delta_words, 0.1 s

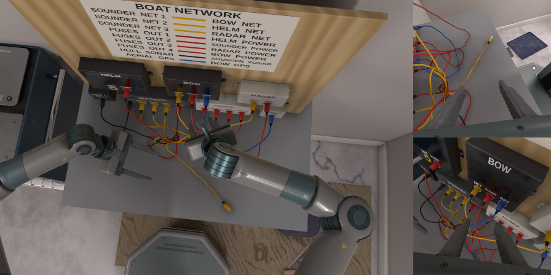R -15 1008 256, -20 82 54, 93 0 36, 53. L -181 1115 146, 60 78 -17, -26 -1 -97, 74. Base. Camera 1271, 0 98 21, 100 0 0

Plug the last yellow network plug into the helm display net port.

R right 78 down 1 near 26 tipaway 2 ccw 9 tipleft 1 open 5 L right 72 down 25 near 34 cw 9 tipright 1 B500500500
